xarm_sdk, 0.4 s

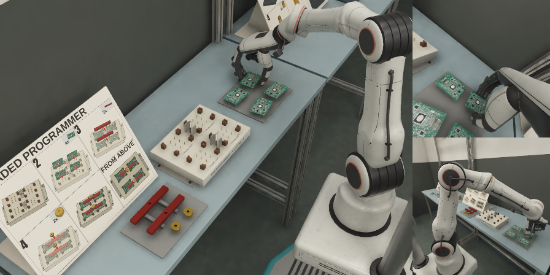R 545 -300 28, 2 0 -100, 100 -5 2, 49, tips 21 30 176, 34 100 178, 9 101 178, -14 57 90, -30 56 82. Base. Camera 20 961 1121, 34 -61 -71, -88 -48 0
arm.set_servo_cartesian([544.7, -300.4, 27.7, 178.9, -0.1, 87.1])
arm.set_gripper_position(306)
arm.move_thumb(21.4, 29.9, 176.4)
arm.move_index(33.9, 99.8, 177.8)
arm.move_middle(8.6, 100.5, 177.9)
arm.move_ring(-13.7, 57.1, 90.2)
arm.move_little(-29.8, 55.7, 81.5)
base.move(0.0, 0.0, 0.0)

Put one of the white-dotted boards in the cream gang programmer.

arm.set_servo_cartesian([545.3, -300.8, 30.9, 178.9, -0.1, 87.1])
arm.set_gripper_position(212)
arm.move_thumb(21.5, 33.7, 175.8)
arm.move_index(33.7, 96.8, 177.3)
arm.move_middle(8.6, 98.5, 177.1)
arm.move_ring(-13.8, 58.4, 87.9)
arm.move_little(-29.5, 56.1, 79.9)
base.move(0.2, 0.2, 0.0)
